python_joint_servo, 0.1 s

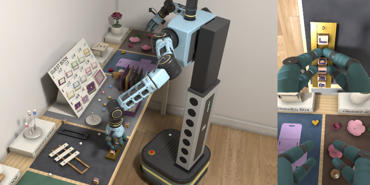R joints 30 61 -26 136 59 -82 120, 453 -188 201, 52 25 -82, 42 -91 0, 33, tips 19 -24 131, 19 24 131, -19 24 131, -19 -24 131. L joints 78 138 -115 84 -76 59 -39, -7 681 38, -2 0 -100, 94 35 -1, 0, tips 19 5 131, 19 -8 131, -19 -17 131, -19 12 131. Torso joints 716. Base. Camera -727 1485 1147, 48 -65 -59, -78 -62 4
right.servo_j([0.520, 1.058, -0.460, 2.382, 1.023, -1.437, 2.102])
right.gripper.move(0.033)
right.move_thumb(0.019, -0.024, 0.131)
right.move_index(0.019, 0.024, 0.131)
right.move_middle(-0.019, 0.024, 0.131)
right.move_ring(-0.019, -0.024, 0.131)
left.servo_j([1.355, 2.403, -2.008, 1.470, -1.334, 1.024, -0.676])
left.gripper.move(0.000)
left.move_thumb(0.019, 0.005, 0.131)
left.move_index(0.019, -0.008, 0.131)
left.move_middle(-0.019, -0.017, 0.131)
left.move_ring(-0.019, 0.012, 0.131)
torso.move(0.716)
base.move(0.000, 0.000, 0.000)

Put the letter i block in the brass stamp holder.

right.gripper.move(0.032)
right.move_thumb(0.019, -0.025, 0.131)
left.servo_j([1.388, 2.400, -2.025, 1.432, -1.303, 1.035, -0.723])
left.move_thumb(0.019, 0.003, 0.130)
left.move_index(0.019, -0.005, 0.129)
left.move_middle(-0.019, -0.011, 0.129)
left.move_ring(-0.019, 0.007, 0.129)
